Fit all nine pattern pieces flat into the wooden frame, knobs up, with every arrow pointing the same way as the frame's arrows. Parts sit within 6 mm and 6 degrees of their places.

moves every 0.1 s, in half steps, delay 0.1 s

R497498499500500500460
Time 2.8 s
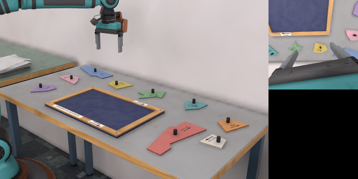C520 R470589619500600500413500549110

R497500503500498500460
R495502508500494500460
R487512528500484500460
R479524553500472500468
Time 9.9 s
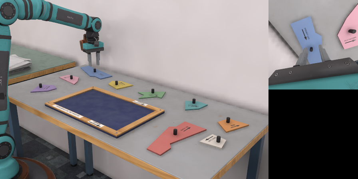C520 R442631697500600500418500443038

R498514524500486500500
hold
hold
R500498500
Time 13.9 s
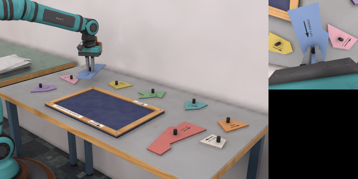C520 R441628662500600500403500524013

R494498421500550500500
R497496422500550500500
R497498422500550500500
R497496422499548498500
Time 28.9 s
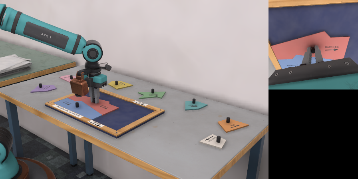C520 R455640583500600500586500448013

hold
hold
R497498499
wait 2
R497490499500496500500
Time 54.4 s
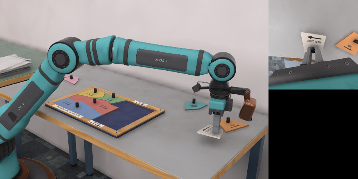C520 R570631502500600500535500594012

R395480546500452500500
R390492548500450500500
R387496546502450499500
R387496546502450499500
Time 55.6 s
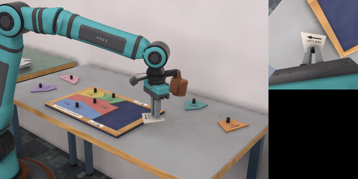C520 R517628525500600500454500589012

R387496546500450500500
R389496546500450500500
R390498548500450500500
R388498548501450502500
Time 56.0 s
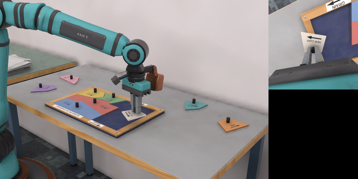C520 R499628532500600500431501572012

R388500548501450502500
R391512545503450501500
R396526543502452499500
R417540535502458499500
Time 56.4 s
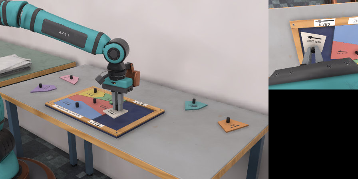C520 R481629540500600500413500549012

R439544525500468500500
R464534513501480502500
R483520506
hold
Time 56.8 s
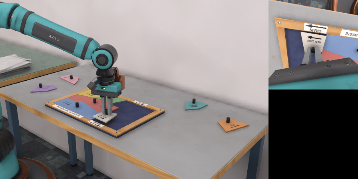C520 R472636544500600500406500533012

hold
hold
R497498499
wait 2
R497500499
R496504501
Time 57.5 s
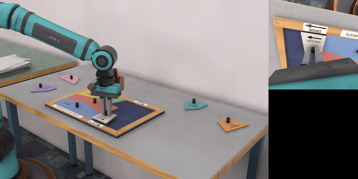C520 R472637544500600500405499533012

R496508501
R496510501
R496510500
R493510498
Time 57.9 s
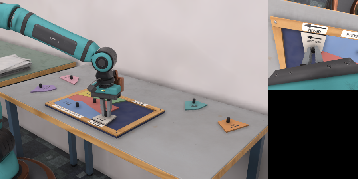C520 R472638545499600500405499533012

R491508499
hold
hold
hold
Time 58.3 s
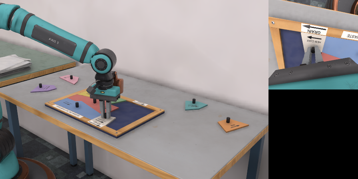C520 R471640545500600500405500533012

R496500500500500500526
hold
hold
hold
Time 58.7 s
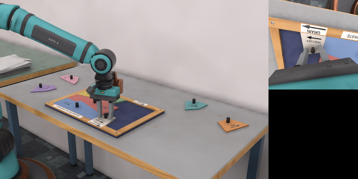C520 R471640545500600500406500533038

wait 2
R497488499
R498478501500502500500
R494460507500506500500
R490448519500510500500
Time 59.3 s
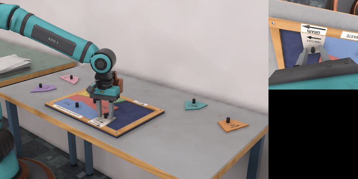C520 R470639545500600500406500533038

R477448547499512498500
R462458576499512498500
R449474604500512500500
R442486620502512499500
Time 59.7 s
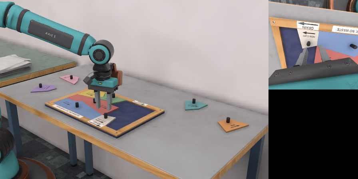C520 R468632551500600500408500538038

R441494627502512499500
R438496630502512499500
R438498630502514499500
R436498631503514501500
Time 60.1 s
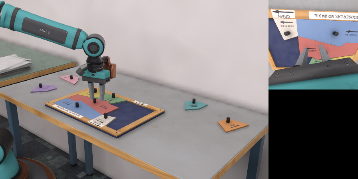C520 R459630571500600500411501545038

R436498633503514501500
R436498633503512501500
R436498633502512499500
R436498633502512499500
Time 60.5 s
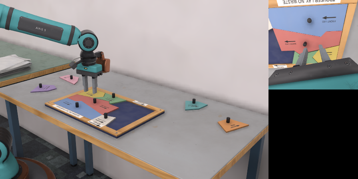C520 R449630592500600500414500552038

R438498632502512499500
R438498632503514501500
R438498632503514501500
R438498632503514501500
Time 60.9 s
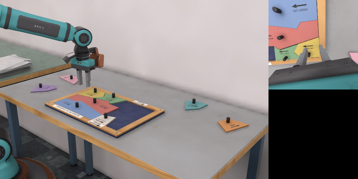C520 R439630614501600499418501557038

R436498633503512501500
R436498633503512501500
R437500635503512501500
R439500634502514499500
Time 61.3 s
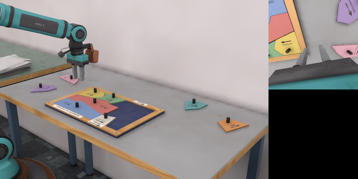C520 R429630635500600500423500563038

R439504634502514499500
R439510629501514502500
R444516619501512502500
R452520601501510502500
